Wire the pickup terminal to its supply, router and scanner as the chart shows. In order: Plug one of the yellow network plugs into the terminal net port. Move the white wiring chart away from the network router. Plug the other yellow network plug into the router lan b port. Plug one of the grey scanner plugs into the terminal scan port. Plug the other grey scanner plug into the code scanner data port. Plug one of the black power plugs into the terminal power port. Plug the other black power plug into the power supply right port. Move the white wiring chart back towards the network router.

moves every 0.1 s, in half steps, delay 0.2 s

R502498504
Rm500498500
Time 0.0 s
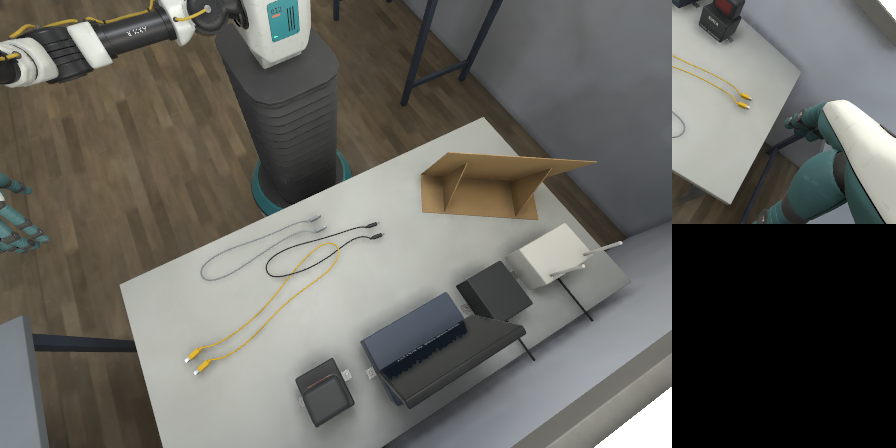C568 R364631312500600500553500415096t515488623i521606624m504606625r487607622l472604602e353621401

Ri498500500m500481499r500489501l500498501
Ri496500500m500456485r500458494l502476507
Ri495500500m502445462r502437467l506446496
Rm502459456r503450448l507439468
Ri498500500m502483469r502477457l505462455
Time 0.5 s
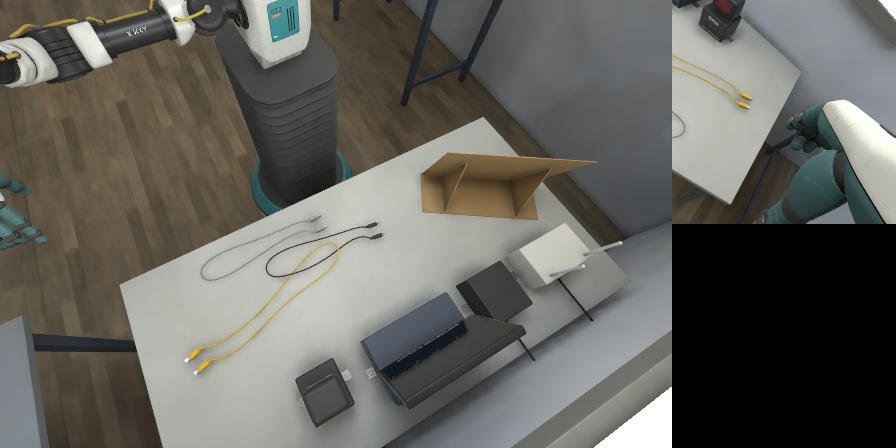C568 R364631312500600500553500415080t515488623i517606624m504561609r488562613l474576609e353621402

Rl501489465
Rm500499494l500500486
Rt500501500i500499500m500500496r500501495l500501494
R503510506503496503500t500512501i500489501m500500497
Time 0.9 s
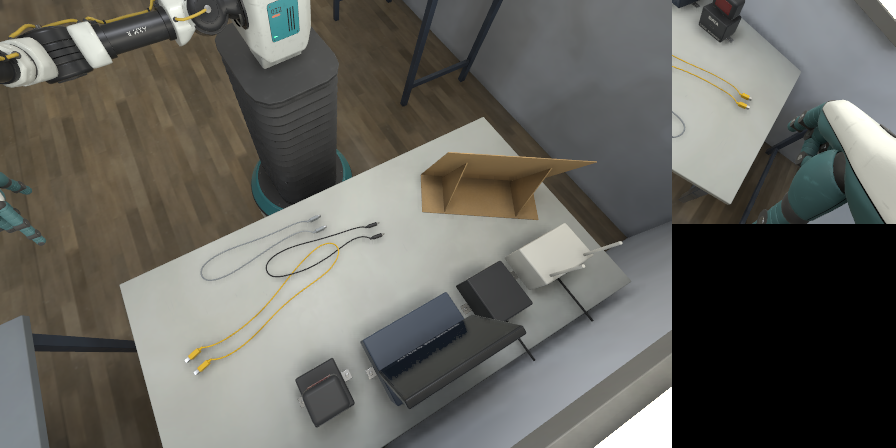C568 R364631312500600500553500415072t515488623i515605624m506544578r490539571l478538563e353621402

R503530508507488504500t500514501i500488501e509526484
R505556513513480507500t500515501i500485501e511526483
R506578517517472508500t500513500i500486500e508518488
R506594522523468510500t500513500i500487500e500504500
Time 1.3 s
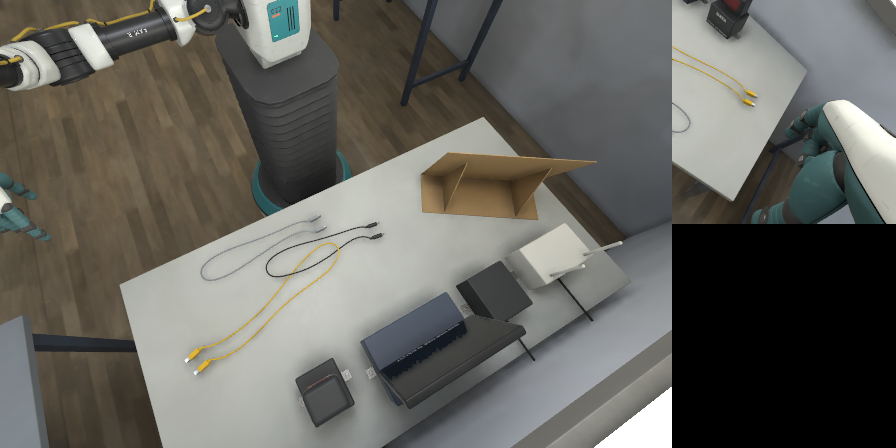C568 R364635313498600503557503418054t515500624i516594625m506544575r490540566l478539560e354622401

R505600527523464510500t500513500i500488500e500504500
R505600530522464509500t500512500i500488500e500502500
R504602534519464509500t500509500i500488500e503506497
R503604538519464509500t500509500i500495500e500508497
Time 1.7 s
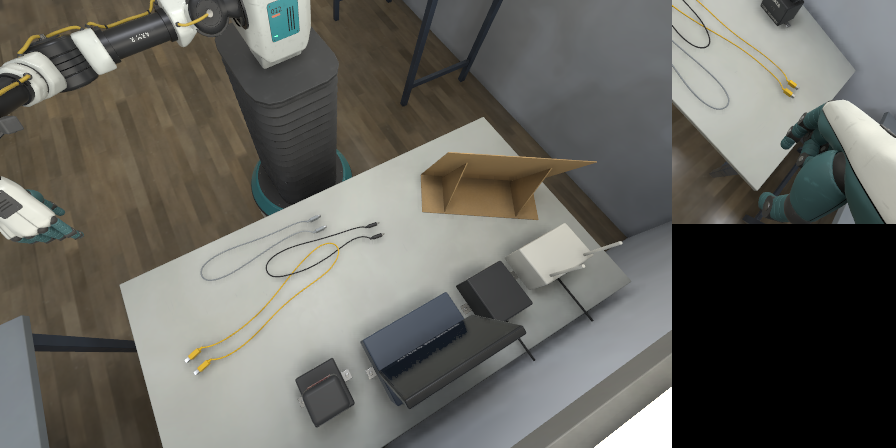C568 R364655317489598517574519435027t515517624i516575625m506544575r490540566l478539560e355624399

R503606541519462509500t500502500i500496500e503516494
R500600544519464509500t500503500i499498500e503516494
R502606551519464509500t500505499i500493499m500500499r500500499l501500499e503522497
R499614557520462508500t502522494i503478493m500500497r500500497l501500497e503528500
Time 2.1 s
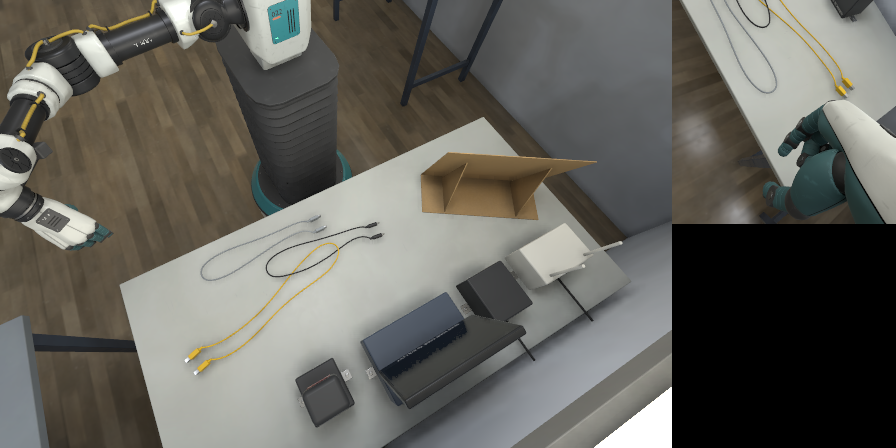C568 R364674323478594525585531458017t515524625i516568625m506544575r490540566l478539560e355625399

R499606557517462508500t501508498i501492498m500500499r500500499l500500499e500528500
R496604560516462507500t500495501i499507501m500500501r500500501l500500501e499528501
R497604565516464507500t499488503i498514504e496530507
R494604571514464505500t499492502e496530507
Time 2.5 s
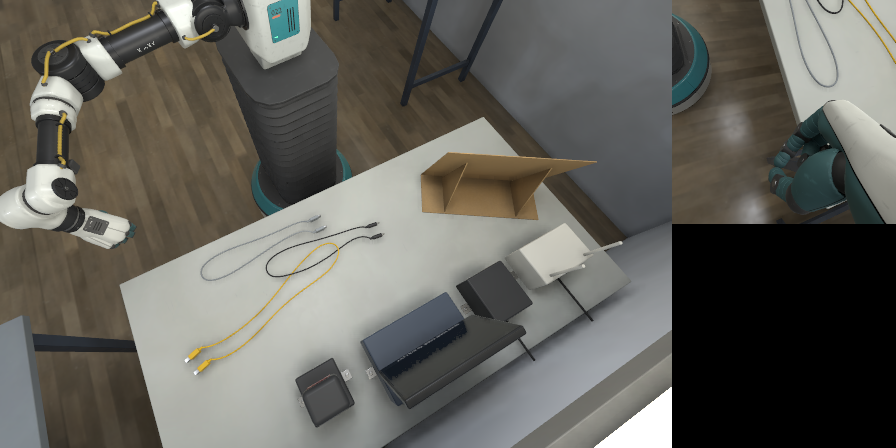C568 R363696333466589529591539484002t516534622i517558623m506544573r490540565l479539559e355630399

R494598571514464505500i499503501e493532513
R491594574512464505500e493530513
R491594577512464505500e493536516
R491578571509468503500e493530516
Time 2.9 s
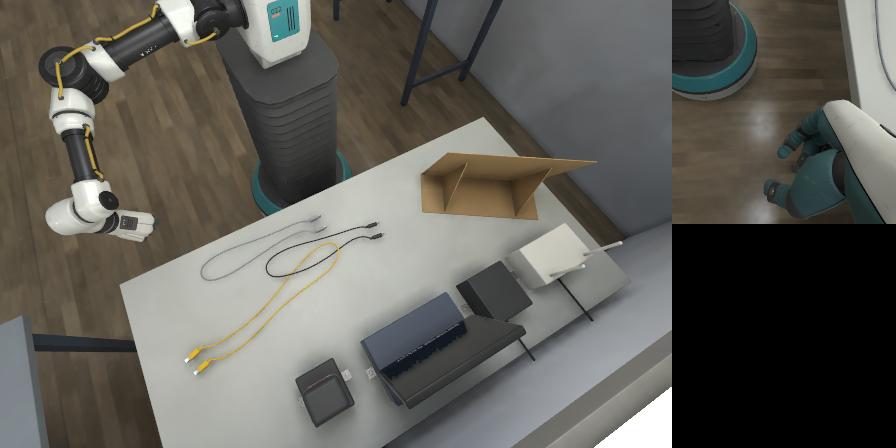C568 R361716346456585529590543510014t515526624i515567625m506544574r490540566l479539560e354635400

R494562560507474501500e493530516
R496536537503484500500
R499516521
R500500508
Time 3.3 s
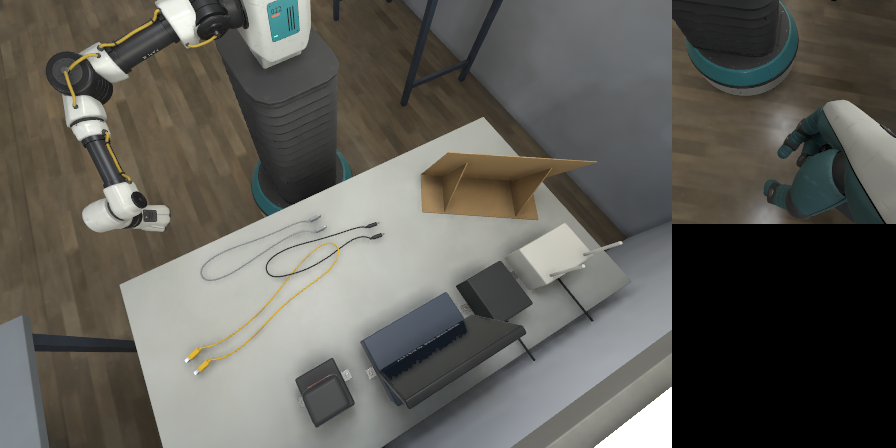C568 R359729356450583525586543528014t515526624i515567626m506544574r490540566l479539560e353639403

hold
hold
hold
hold
R502490504e499514507
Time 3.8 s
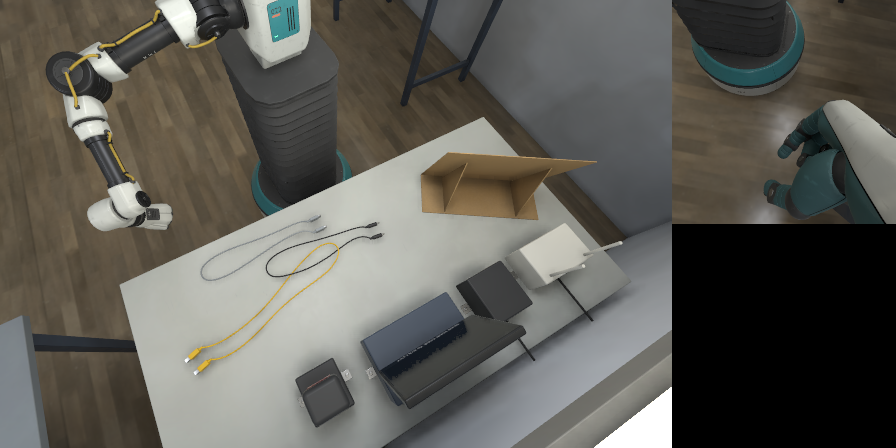C568 R359730357450583524586543528014t515526624i515567626m506544574r490540566l479539560e353638402

R502478504e496510513
R502462504e495504517
R502446504e495486517
R500434506e495464512
R500436506e498466511
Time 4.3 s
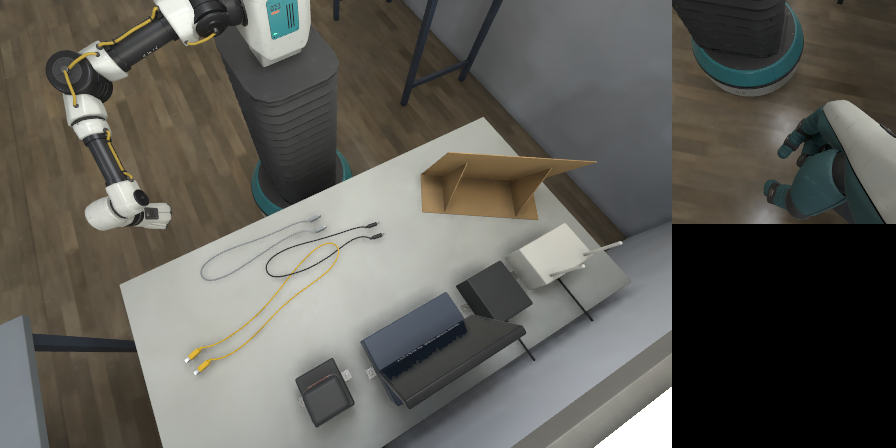C568 R359726357450583524586543528014t515526624i515567626m506544574r490540566l479539560e352637404

R500442506e498478514
R502448504e499488516
R502450504e501486514
R502452504e502488513
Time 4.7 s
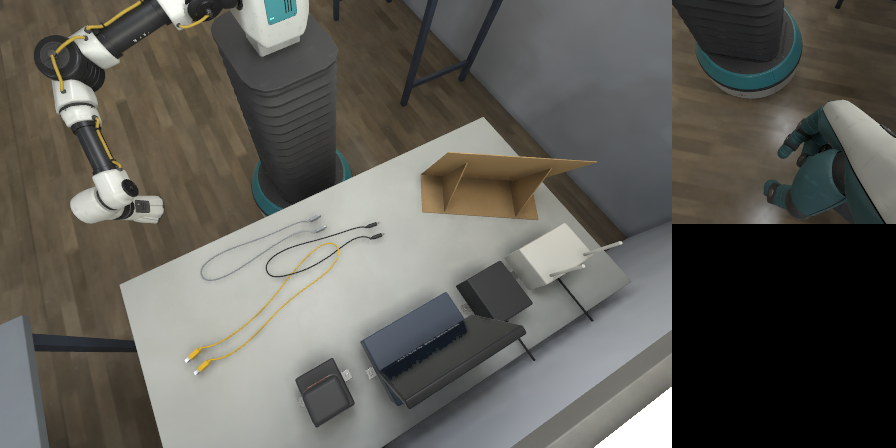C568 R359715357451584524586543528014t515526624i515567626m506544574r490540566l479539560e352630406

R500452506e503486511
R502448504e505482510
R502452504e506484508
R502462504e510496510
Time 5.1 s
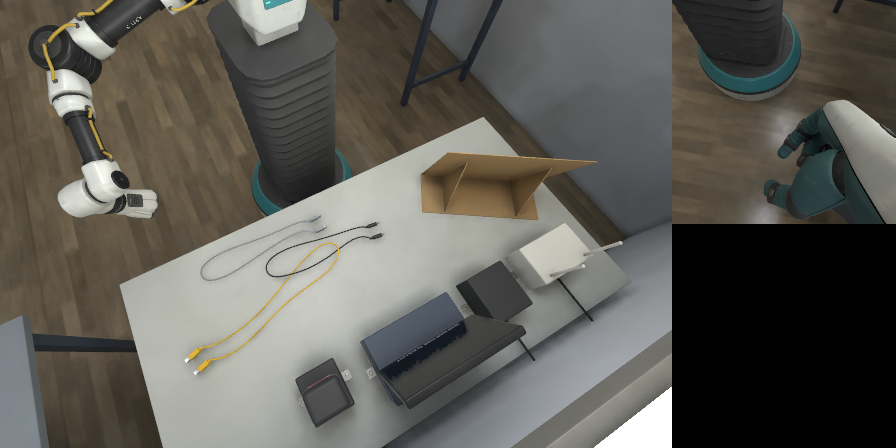C568 R359706357450583524586543528014t515526624i515567626m506544574r490540566l479539560e352625408

R502478504
hold
hold
hold
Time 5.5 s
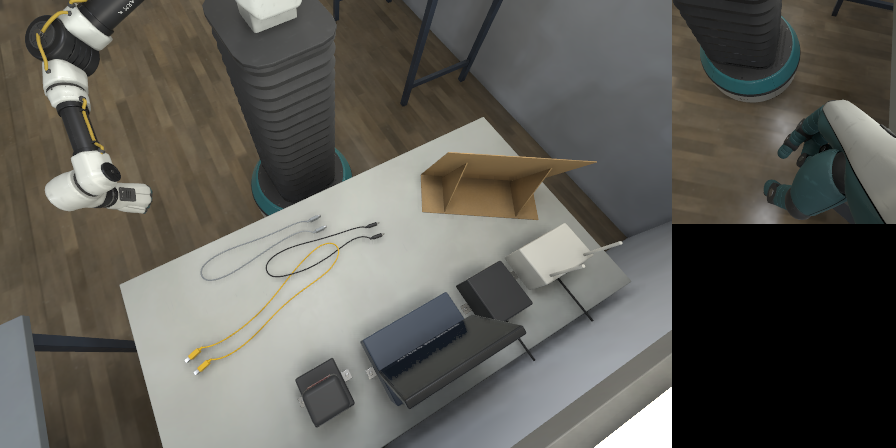C568 R359700357450583524586543528014t515526624i515567626m506544574r490540566l479539560e353623410

hold
hold
B500499501
B500496509
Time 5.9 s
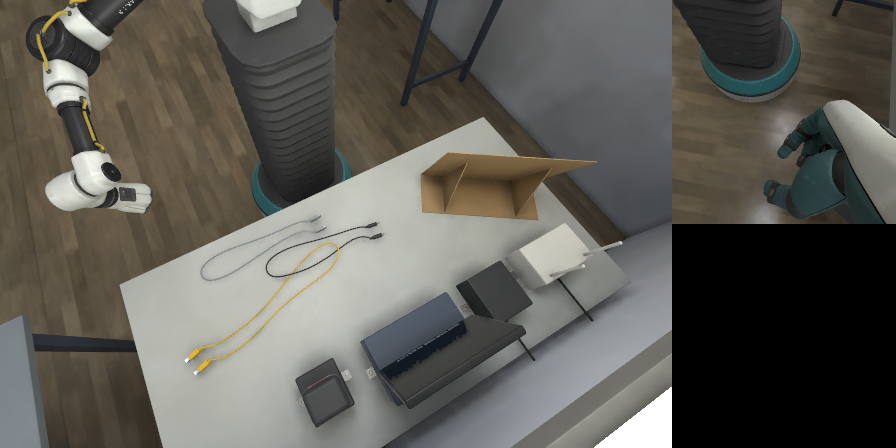C568 R359700357450583524586543528014t515526624i515567626m506544574r490540566l479539560e353623409

B500490521
B500484534
B500478547
B500473558
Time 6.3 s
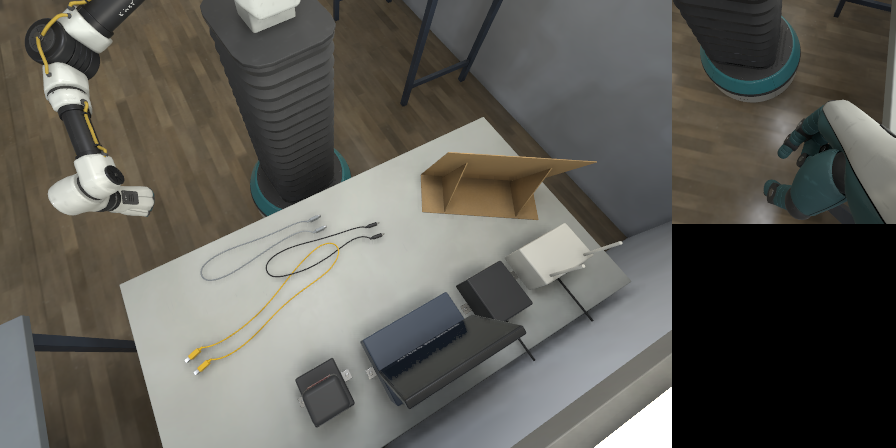C568 R363700351449583521584543533014t515526624i515567626m506544574r490540566l479539560e354624402

B501468567
B501465572
B501463577
B501462581
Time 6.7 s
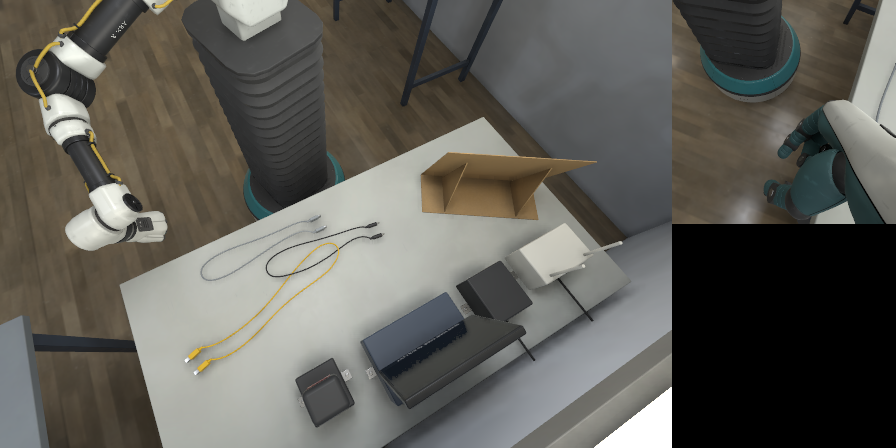C568 R377700328446584512577543547014t515526624i515567626m506544574r490540566l479539560e359624378

B502462581
B502464577
B501467571
B500470563
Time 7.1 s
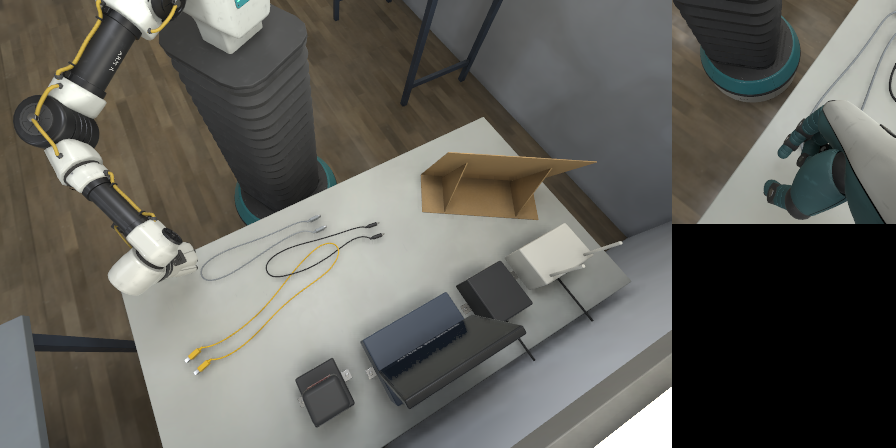C568 R401700305445583499564543564014t515526624i515567626m506544574r490540566l479539560e372623349

B500475553
B500481541
R499494504 B500487529
B500493515
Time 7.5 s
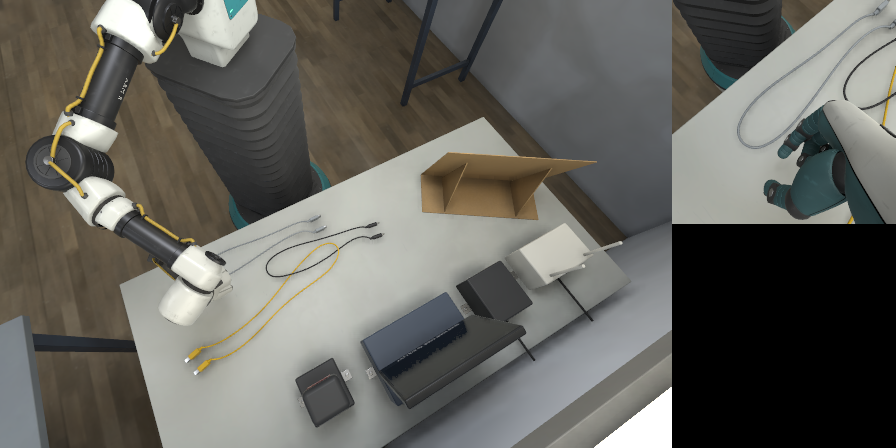C568 R421701293446583491553543573014t515526624i515567626m506544574r490540566l479539560e385623332

B499496508
B496495512
R497496503500500500500 B492491526
R497498500 B489485540
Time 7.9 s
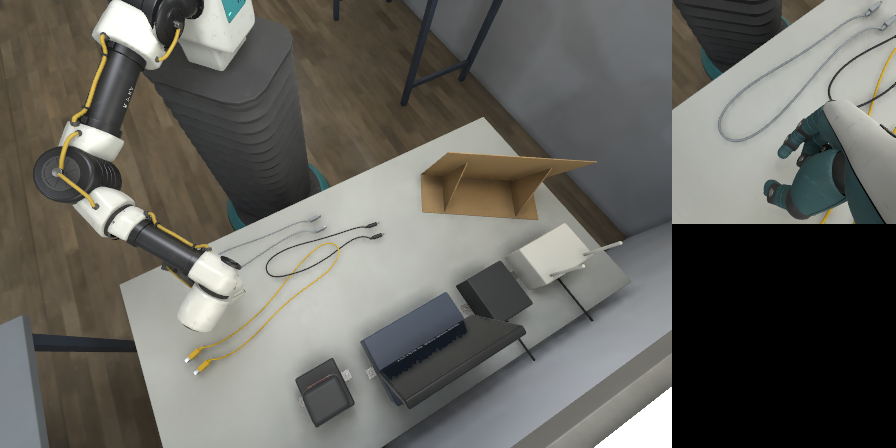C568 R426700291446583488550543575014t515526624i515567626m506544574r490540566l479539560e388623328

B485480552
B483476561
B481473570
B480470575
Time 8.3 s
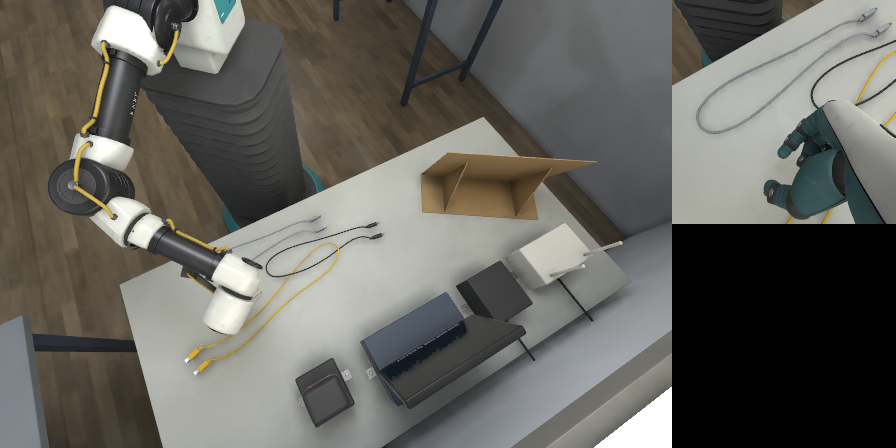C568 R439700287448583481539543581014t515526624i515567626m506544574r490540566l479539560e398624319

B478469580
B478469581
B479470579
B480471574
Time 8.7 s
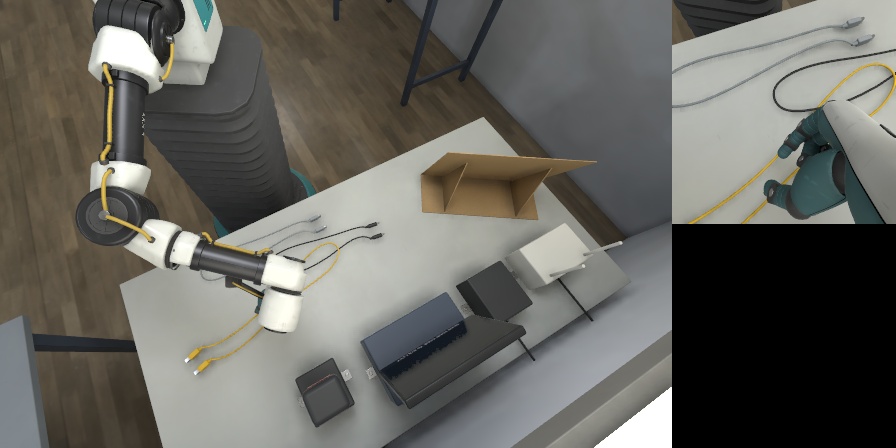C568 R462700284454583470520543588014t515526624i515567626m506544574r490540566l479539560e414624306

B481473567
B483477560
B487482548
B490486537
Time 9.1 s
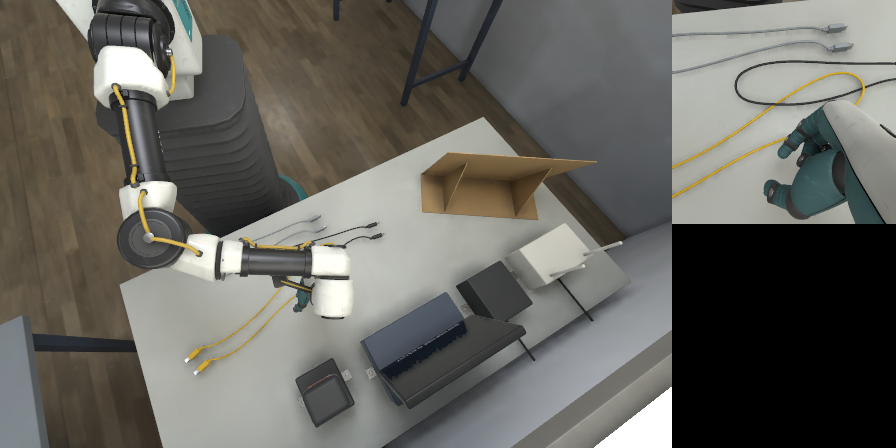C568 R483700286460583462502543590014t515526624i515567626m506544574r490540566l479539560e431624298

B493491524
hold
hold
hold
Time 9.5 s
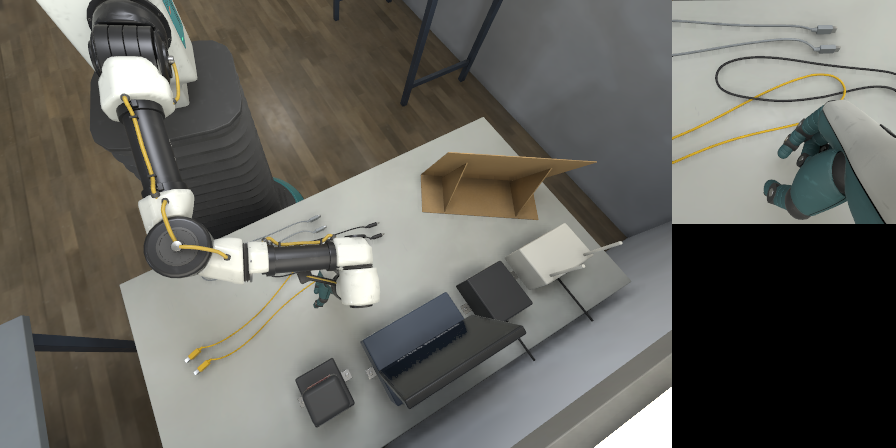C568 R491700288463583459495543590014t515526624i515567626m506544574r490540566l479539560e438624296

hold
hold
hold
R478496485503494506500
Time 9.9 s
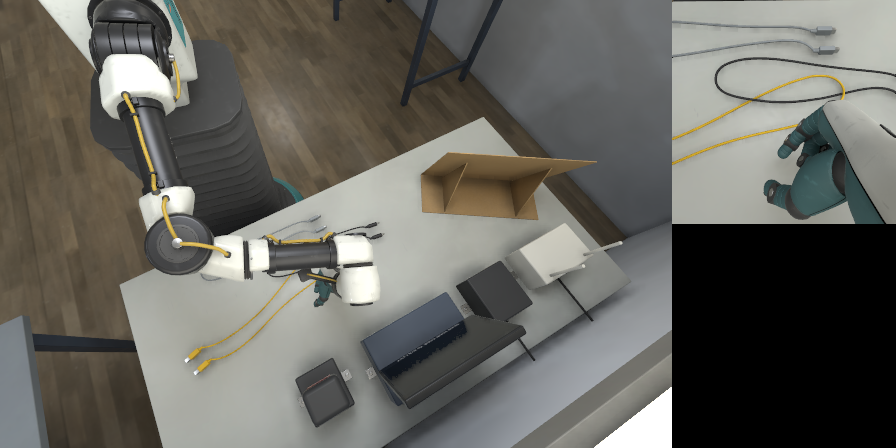C568 R490700289463583459496543590014t515526624i515567626m506544574r490540566l479539560e438624297

R456494470508486512500
R429492450513478518500
R414490439518472522500
R401488430518468525500
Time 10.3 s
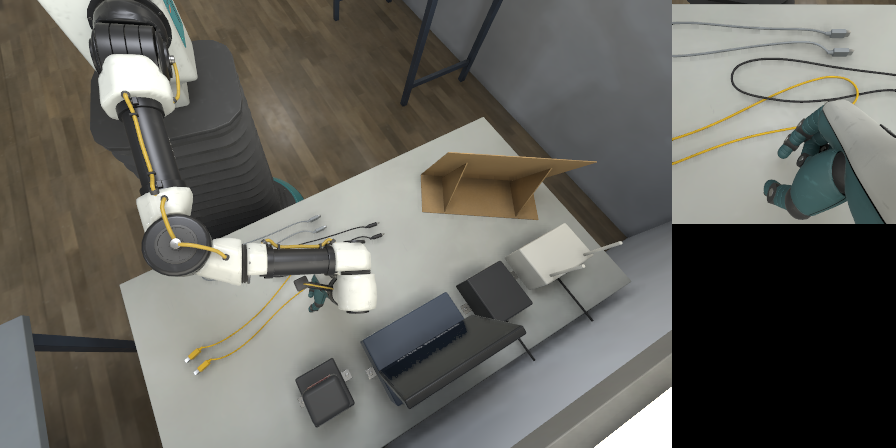C568 R484700284461583460486538591014t515526624i515567626m506544574r490540566l479539560e438621295

R397488429519468526500
R394488429521470525500
R391490432521470525500
R389494435519468523500
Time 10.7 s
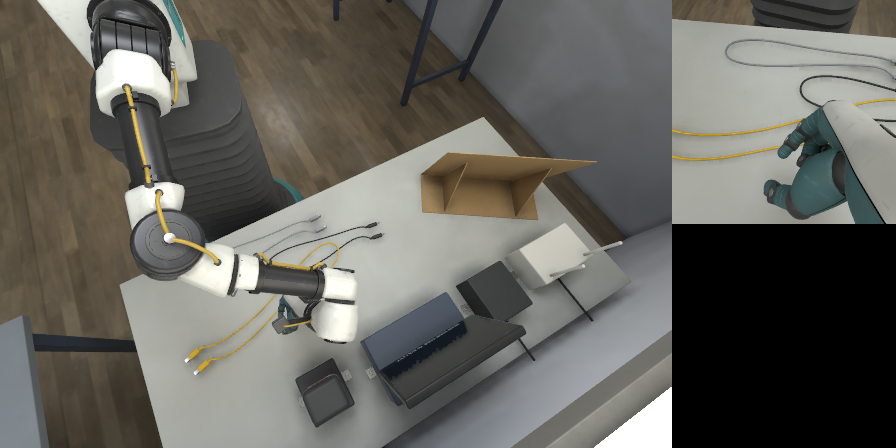C568 R465699269456581462463522590014t515526624i515567626m506544574r490540566l479539560e437614293

R387500439519468521500
R385508445520470519500
R386516452519470518500
R393526463517472514500
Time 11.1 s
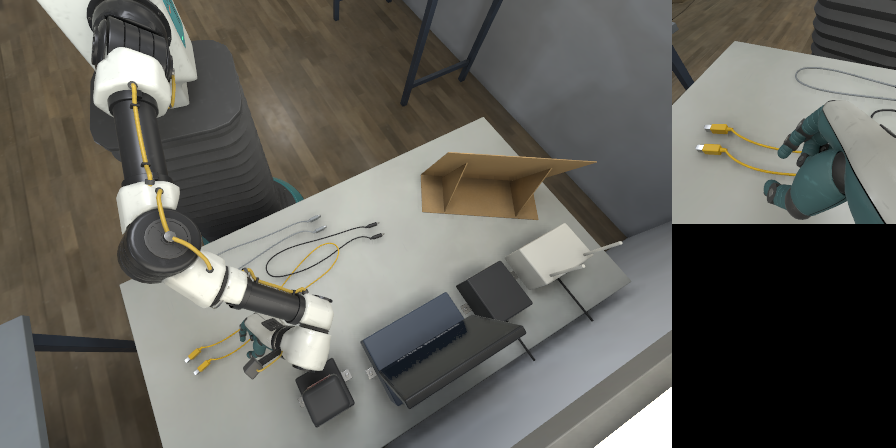C568 R445700257453580463443504582014t515526624i515567626m506544574r490540566l479539560e434612292

R407532471514476508500
R426530483511482502500
R446526491507488501500
R470512497503492500500
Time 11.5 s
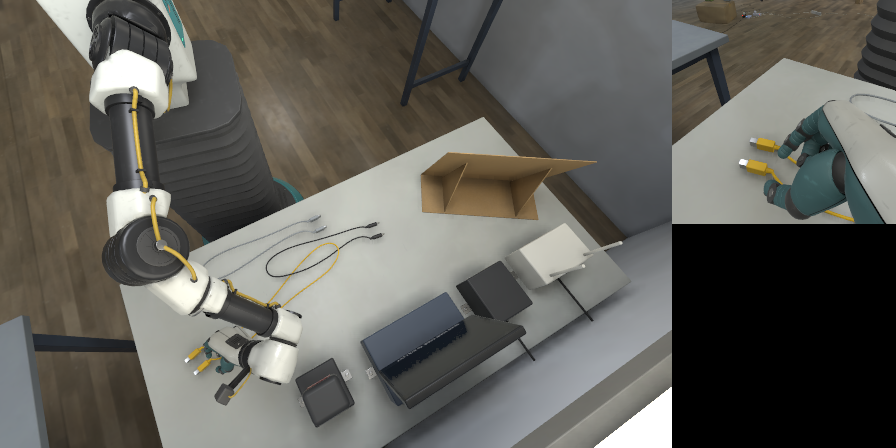C568 R427707250454581464431492572014t515526624i515567626m506544574r490540566l479539560e427617292

R489502503
hold
hold
hold
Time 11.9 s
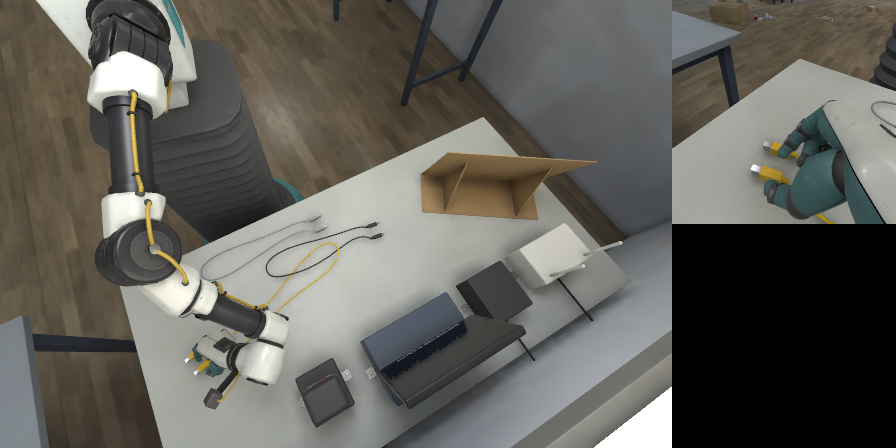C568 R423709249455582464429491569014t515526624i515567626m506544574r490540566l479539560e425618292

hold
R492506500500506500500
R486518498500508500500
R483528501500508500500
R492526503
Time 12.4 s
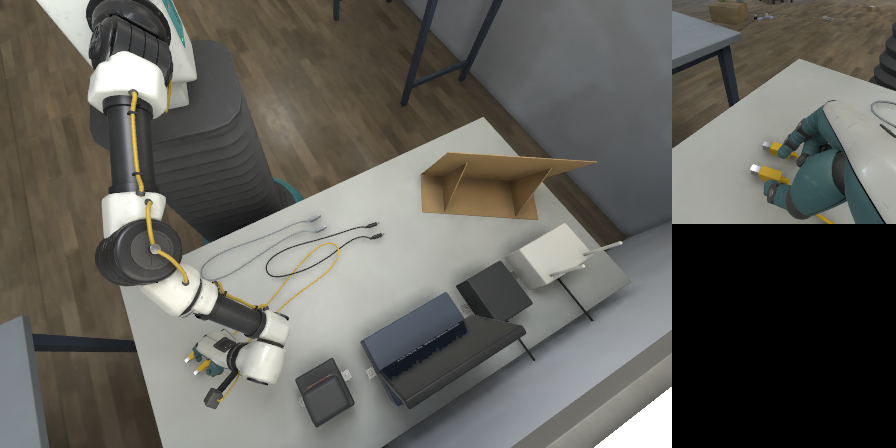C568 R422710248454582465430491571014t515526624i515567626m506544574r490540566l479539560e423623293

R496522507
R497514509500500500500
R497504509
hold
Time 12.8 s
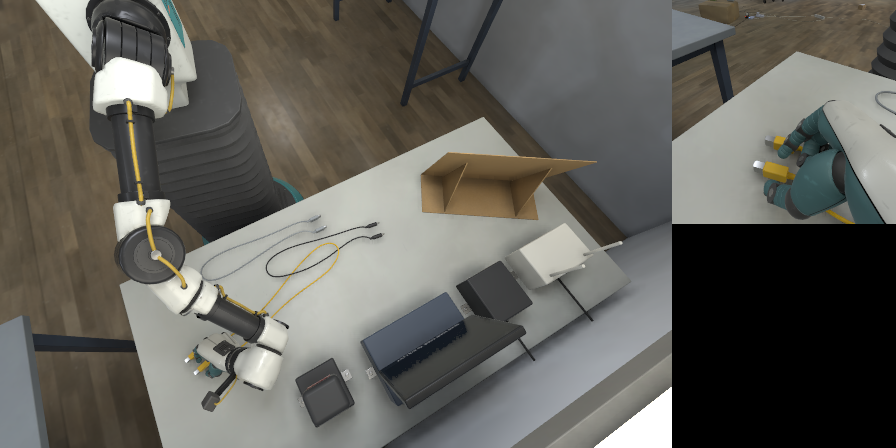C568 R421716248453582466432491573014t515526624i515567626m506544574r490540566l479539560e422631296

hold
Rt500505500i500495500
hold
Rt500505500i501494500
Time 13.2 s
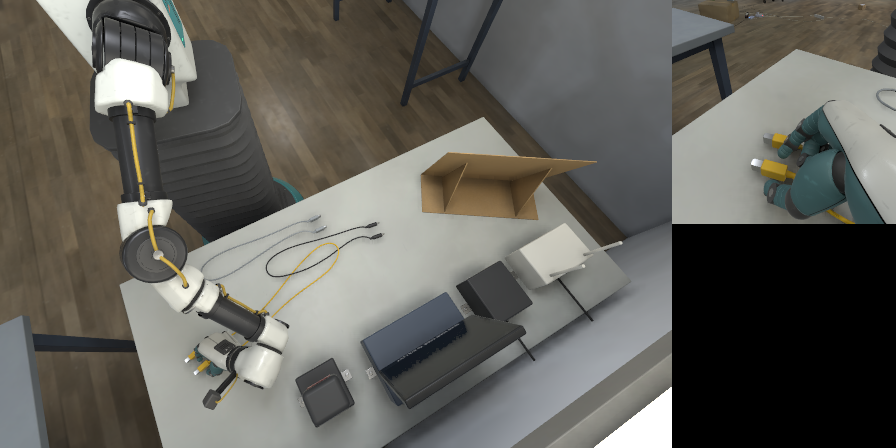C568 R420717249453582466432491573014t515526624i515567626m506544574r490540566l479539560e421633297

Rt500504500i501494500
Rt500504500i501494500
Rt500504500i501494500
Rt500504500i500497500
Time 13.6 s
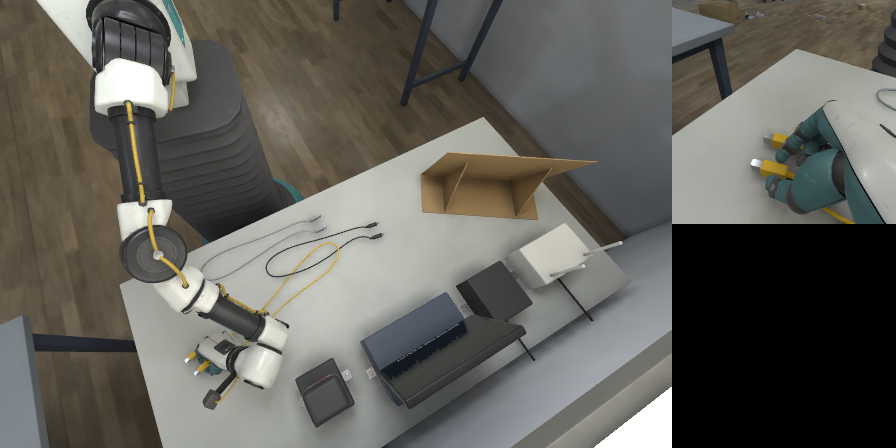C568 R420717248453582466432491573004t515532624i516560626m506544574r490540566l479539560e421633297

Rt500503499i500495498l500500499
Rt500507498i501491497m500500497r500500497l500500498
Rt501508497i502490496l501500497
Rt501510497i502490497m500500497r500500497
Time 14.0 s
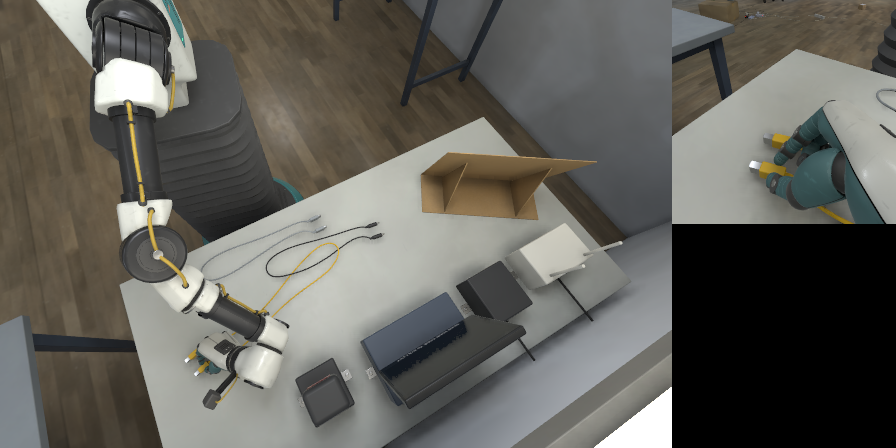C568 R420717249453582466432491573002t515534625i516558626m506544574r490540566l479539560e421633297

Rm500500497r500500497l501501497
Rt500507498i500494498m500500497r500500497
Ri500494498m500500497r500500497l500500498
Rt500507498i501493497m500500497r500500497l500500498
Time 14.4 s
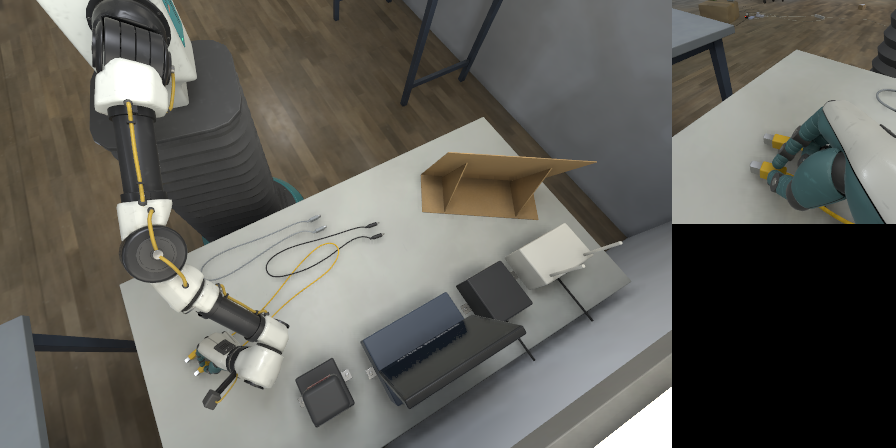C568 R420716248453582466432491573000t516537624i517553625m506544570r490540563l479539556e421632296

Rt501508497i502492497m500500497l500500498
Rt500504499i500496499m500500499r500500499l500500499
R499494504t499500500i499500500m500500502r500500502l500500501
R499492504t499497500i499503500m500500502r500500502
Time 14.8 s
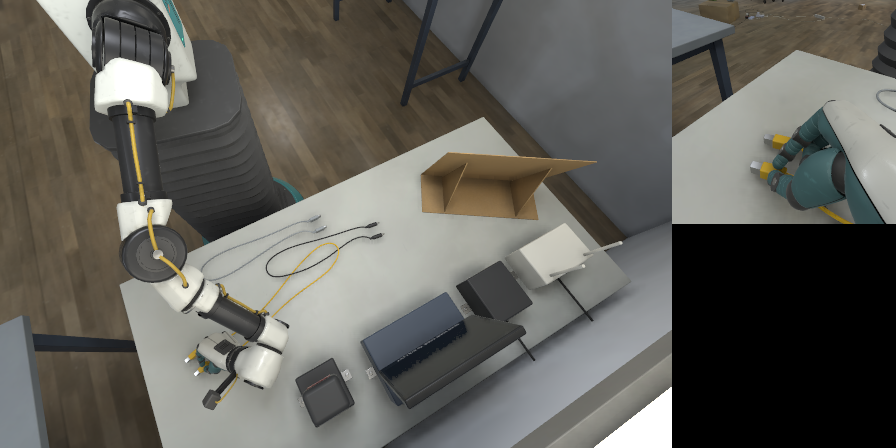C568 R420717248453582466432491573000t516537624i517553625m506544566r490540559l479540553e421632296

Rt500496500i499505500
Rt500490500i499513500m500500502r500500502l500500502
Rt500492500i498515500m500499503
Ri499514500m500499504r500500502l500500503
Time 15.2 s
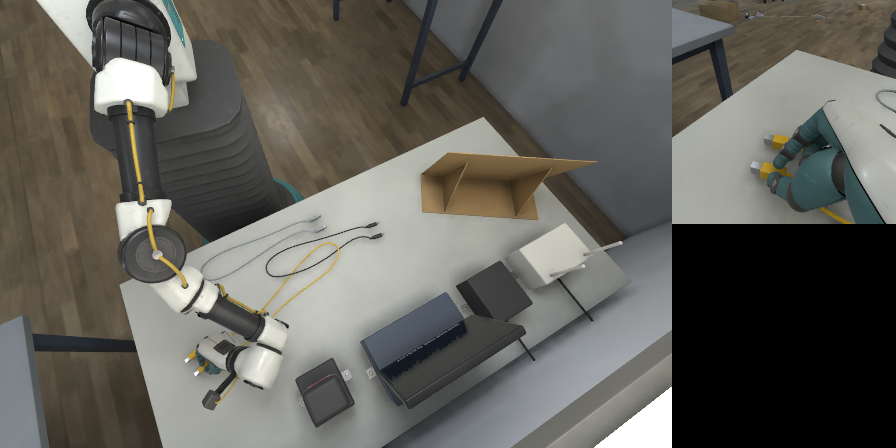C568 R420716248453582466432491573002t515533624i516556624m506544568r490540561l478540555e421632296

Ri499504501r500500502
Ri500499501m500500502r500500502
Rm500501502r500500502l501500501
Rr500500502
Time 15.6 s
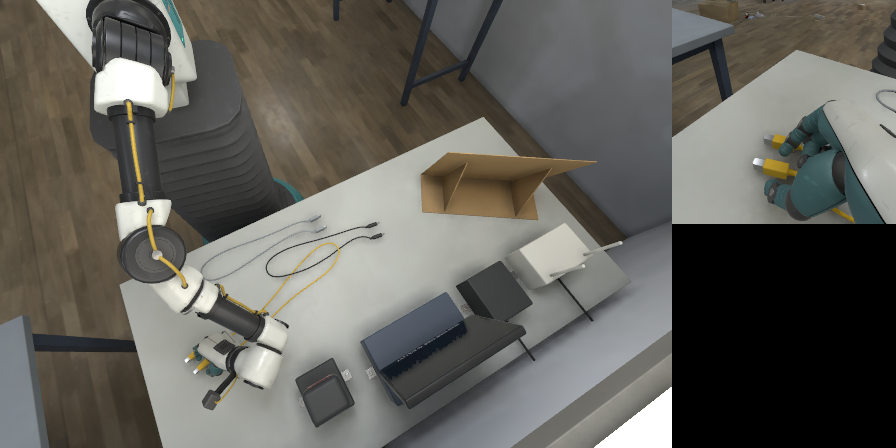C568 R420716248453582466432491573015t515526624i515570625m506543572r490540563l478540558e421632296

R500492506l500500501
R499488507
R500488508l500499501
hold
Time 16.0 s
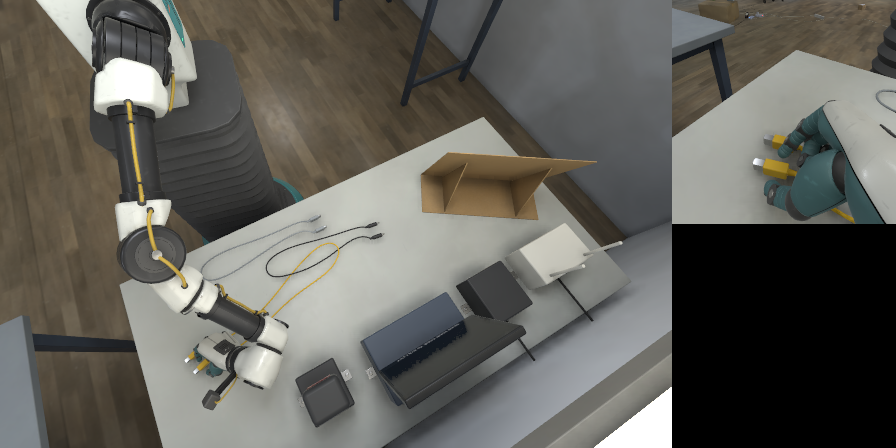C568 R420716248453582466432491573015t515526624i515568626m506544574r490540566l478540559e421631296

hold
R499492504
hold
R499494504
R500498503
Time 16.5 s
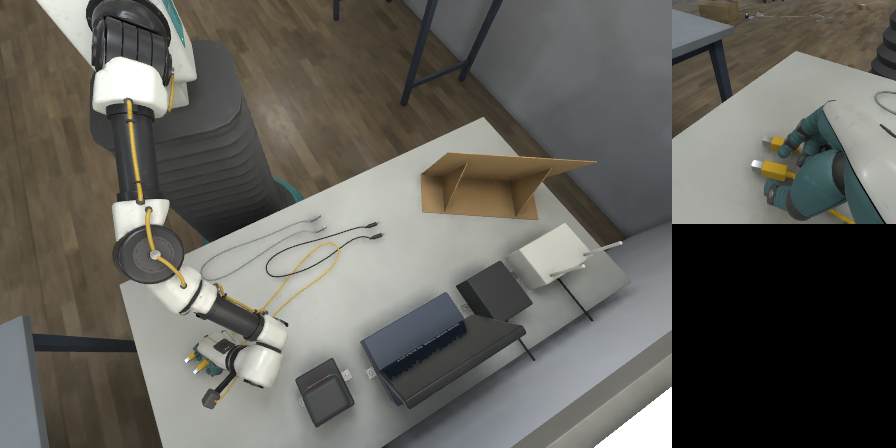C568 R420715249453582466432491573015t515526624i515568626m506544574r490540566l479539559e421629295

R500504503
R500506503
R499508504
R499506504
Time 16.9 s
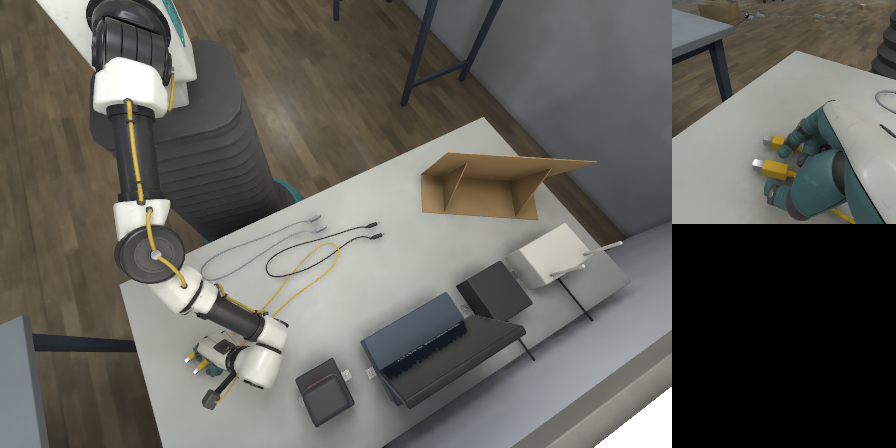C568 R420716249453582466432491573015t515526624i515568626m506544574r490540566l479539559e421632296

R499508504
R499506504
R499508504t500500501
R497492506
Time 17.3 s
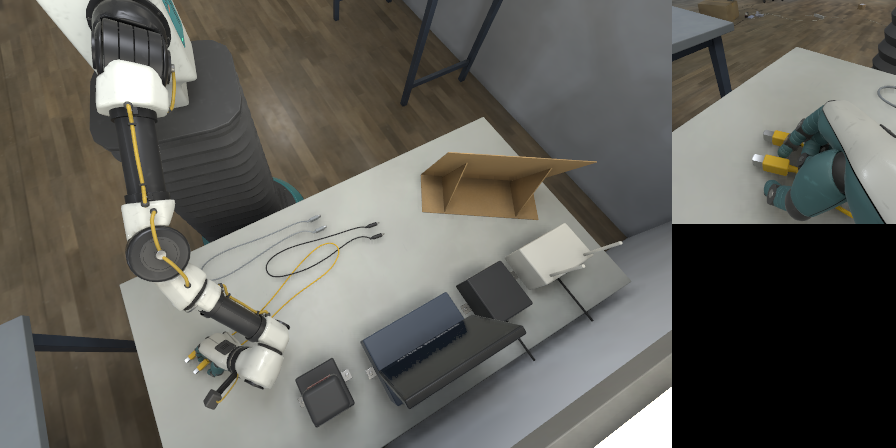C568 R420719248453582466432491573015t515526624i515568626m506544574r490540566l479539559e422636298

hold
Rt497498501
Rt499500500
hold
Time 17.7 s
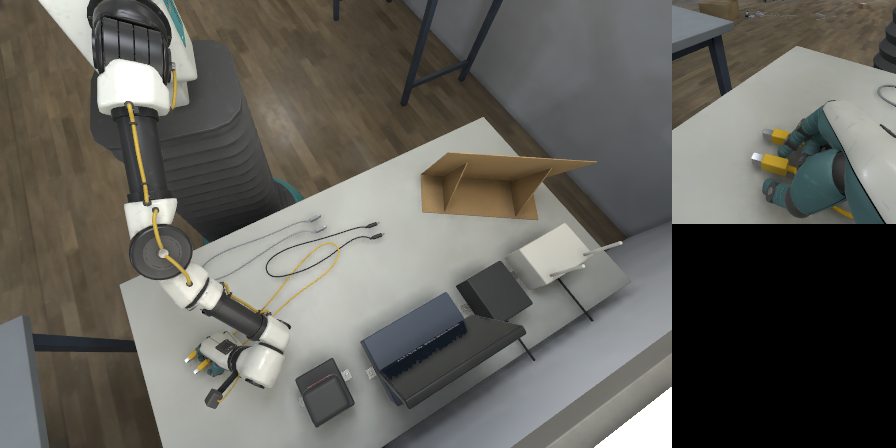C568 R420719248453582466432491572015t516526625i515568626m506544574r490540566l479539559e422636298

hold
R496494510499496501500
R493492513499494501500t499506500i500494500
R492492512
Rt499506500i500494500
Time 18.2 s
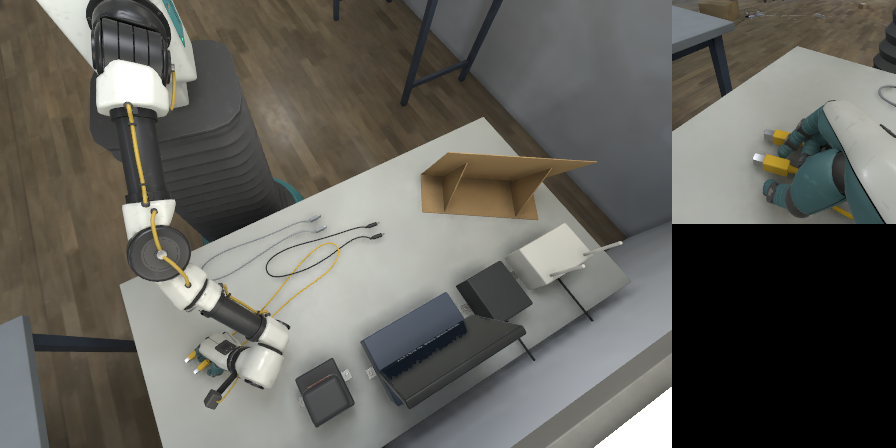C568 R420719249454581465431491572014t516526625i515567626m506544574r490540566l479539559e421634297

Rt500506500i501494500
Rt500505500i501494500
Rt500506500i501494500
Rt500504498i500495498
